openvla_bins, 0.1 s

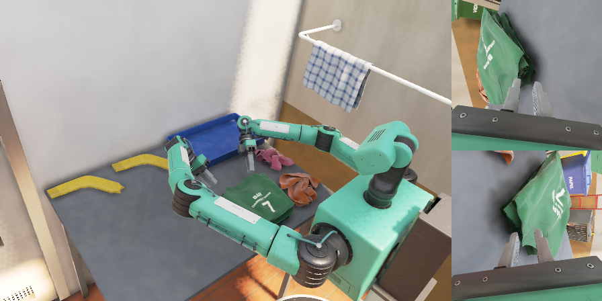R 111 82 1583, 11 96 -25, 20 -27 -94, 25. L -58 133 1479, 67 70 25, -68 44 59, 20. Base. Camera 1100, 9 -79 -61

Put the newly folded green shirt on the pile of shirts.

128 131 127 128 128 128 59 128 128 128 128 128 128 47 128 128 128
